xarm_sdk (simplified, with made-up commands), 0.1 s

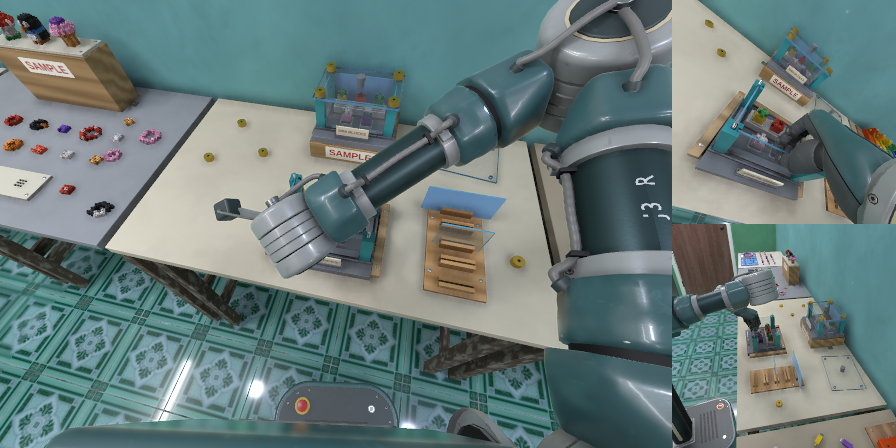R 398 37 96, 9 -1 -100, 96 -27 9, 0, tips 14 41 125, 25 52 126, 6 55 125, -10 43 56, -22 42 51. Base. Head 2 57. Camera 123 1 541, 55 2 -84, 4 -100 0
arm.set_servo_cartesian([398.0, 36.6, 96.0, 175.0, -0.9, 74.5])
arm.set_gripper_position(0)
arm.move_thumb(14.4, 40.7, 124.6)
arm.move_index(24.7, 52.0, 125.7)
arm.move_middle(5.8, 54.8, 125.0)
arm.move_ring(-10.0, 42.9, 55.7)
arm.move_little(-21.7, 41.6, 50.6)
base.move(0.0, 0.0, 0.0)
head.move(2.2, 56.8)

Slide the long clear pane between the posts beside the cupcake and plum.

arm.set_servo_cartesian([397.9, 36.7, 94.7, 175.1, -0.8, 74.5])
arm.move_thumb(14.3, 39.5, 124.5)
arm.move_index(24.4, 52.2, 125.5)
arm.move_middle(6.0, 55.7, 124.9)
arm.move_ring(-10.1, 43.1, 55.6)
arm.move_little(-21.3, 41.6, 50.6)
base.move(0.0, 0.1, 0.0)
head.move(2.1, 56.8)
